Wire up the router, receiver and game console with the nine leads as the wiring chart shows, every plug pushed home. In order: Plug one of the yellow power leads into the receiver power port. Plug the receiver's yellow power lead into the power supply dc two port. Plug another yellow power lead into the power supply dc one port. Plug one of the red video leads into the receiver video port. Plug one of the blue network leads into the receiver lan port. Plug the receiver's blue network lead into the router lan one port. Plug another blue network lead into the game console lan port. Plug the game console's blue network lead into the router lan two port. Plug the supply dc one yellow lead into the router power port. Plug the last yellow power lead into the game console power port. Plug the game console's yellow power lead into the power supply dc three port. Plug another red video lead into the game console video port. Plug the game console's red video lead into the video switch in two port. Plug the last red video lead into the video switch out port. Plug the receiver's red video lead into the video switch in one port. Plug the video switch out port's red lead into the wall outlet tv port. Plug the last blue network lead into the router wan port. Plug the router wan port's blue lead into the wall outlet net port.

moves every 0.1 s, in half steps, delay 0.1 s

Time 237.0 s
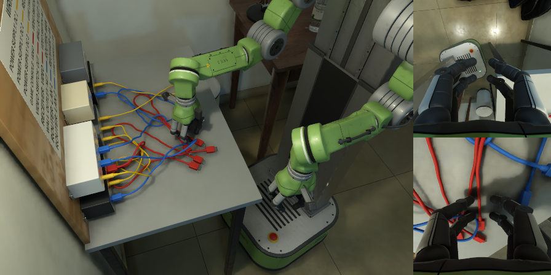C551 R487707419499600500556501583027t519480646i518522646m482522647r482480646e548650466 L555698353499600500402499480020t518518647i518482647m482482647r482518647e619648393

R519508485t500498501r500498501
R517508489t500497502r500498501
hold
R508508497t499496502
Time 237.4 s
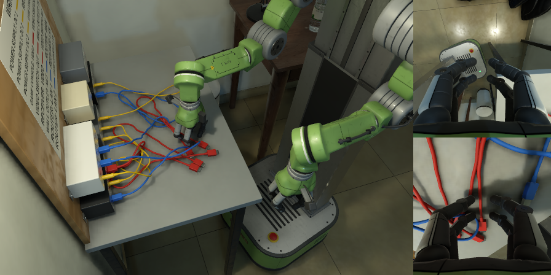C551 R489707416498600500557501582026t519480645i518522646m482522647r482479646e548650466 L555698353499600500402500480020t518518647i518482647m482482647r482518647e619648393

Rr500497501
Rt498495502
hold
R504504499t498494502
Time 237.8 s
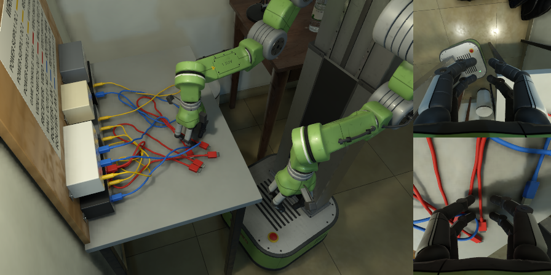C551 R489707416498600500557501582026t519480646i518522646m482522647r482479647e548650466 L555698353499600500402499480020t518518647i518482647m482482647r482518647e619648393

R506496498
R503480498t498494502
R501462497
R502458499t500501500
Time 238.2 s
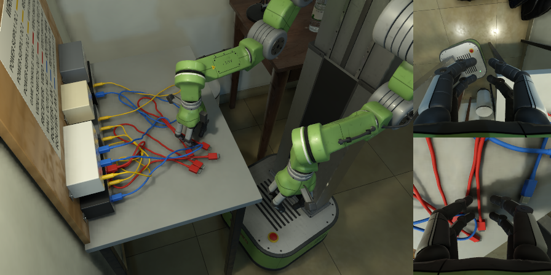C551 R490704415499600500556500583032t517475648i518522646m482522647r482477647e548649466 L555698353499600500402500480020t518518647i518482647m482482647r482518647e619648393

R503468501t501504499r500501500
R501480502
Rt501502499
Rr500501499
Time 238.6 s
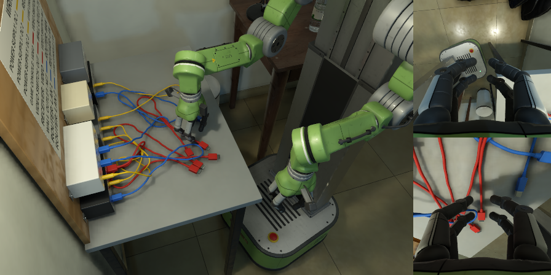C551 R490698415500600500556500583029t518477647i518522646m482522647r482477647e547647466 L555698353499600500402500480020t518518647i518482647m482482647r482518647e619648393

hold
hold
R499506503
R499516506500502500500
R500528507
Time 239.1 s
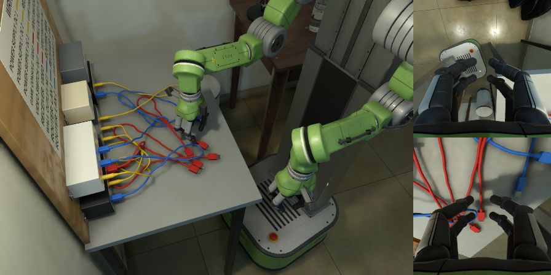C551 R490698416500600500556500583028t518478647i518522646m482522647r482478646e547647466 L555698353499600500402500480020t518518647i518482647m482482647r482518647e619648393

R500536507
R499534503
R502526499
R504514492
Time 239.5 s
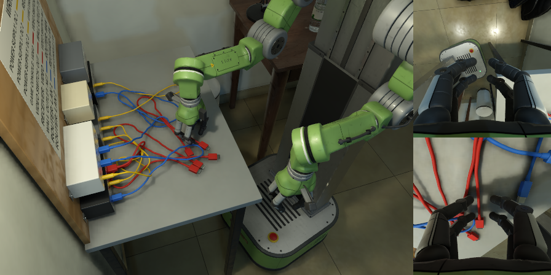C551 R490705417500600500557500582028t518478647i518522646m482522647r482478646e548650466 L555698353499600500402500480020t518518647i518482647m482482647r482518647e619648393

R508506487
R513504484
R517504482
R514504486m500501500
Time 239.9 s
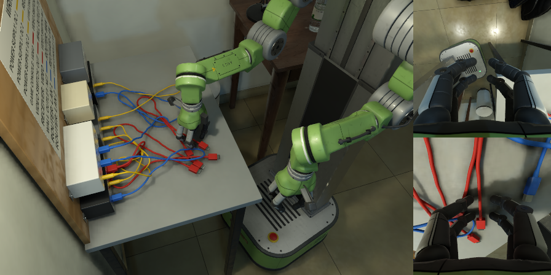C551 R491707414500600500557500582028t518478647i518522646m482521646r482479646e548651466 L555698353499600500402500480020t518518647i518482647m482482647r482518647e619648393

R513504491r500499501
hold
R504504499
hold
